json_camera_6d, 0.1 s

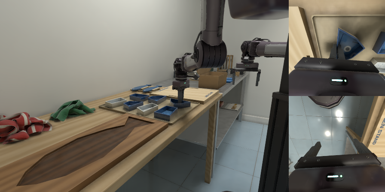R 596 -76 1065, 2 97 25, -88 -10 47, 110. L 207 28 1024, 2 97 25, -66 20 -72, 3. Base. Camera 314, -3 -97 -25
{"right": {"position": [0.596, -0.076, 1.065], "rotation": [-0.480, 0.227, -0.847, -0.877, -0.097, 0.471], "gripper": 0.110}, "left": {"position": [0.207, 0.028, 1.024], "rotation": [0.752, 0.147, -0.643, -0.659, 0.202, -0.724], "gripper": 0.003}, "base": [0.000, 0.000, 0.000]}

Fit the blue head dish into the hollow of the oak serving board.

{"right": {"position": [0.596, -0.076, 1.066], "rotation": [-0.480, 0.227, -0.847, -0.877, -0.097, 0.471], "gripper": 0.110}, "left": {"position": [0.206, 0.015, 1.020], "rotation": [0.752, 0.148, -0.642, -0.659, 0.202, -0.725], "gripper": 0.000}, "base": [0.000, 0.000, 0.000]}
